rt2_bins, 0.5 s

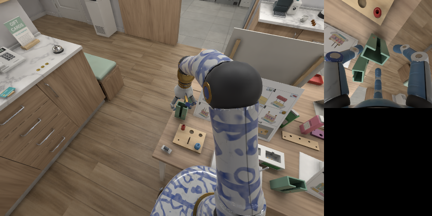R 472 275 119, 1 -1 -100, -1 100 -1, 79, tips 0 -47 146, 41 24 146, -41 24 146. Base. Camera 7 181 731, 53 24 -81, 41 -91 0

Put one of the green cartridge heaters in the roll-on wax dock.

0 128 128 119 128 128 128 132 128 126 128 123 125 128 133 125 128 128 128 128
